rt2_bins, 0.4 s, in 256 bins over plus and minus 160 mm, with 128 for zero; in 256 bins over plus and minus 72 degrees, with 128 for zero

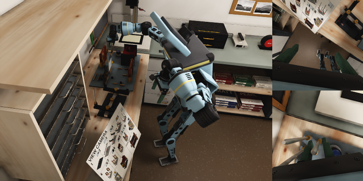R 470 -732 114, 7 -37 -93, -98 -18 0, 28. L 317 289 353, 26 0 -97, 0 -100 0, 110. Base. Camera 637 1103 1175, -17 -71 -68, -98 20 3

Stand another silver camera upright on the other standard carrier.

0 128 128 128 128 128 128 212 128 128 128 128 128 128 0 128 128 128
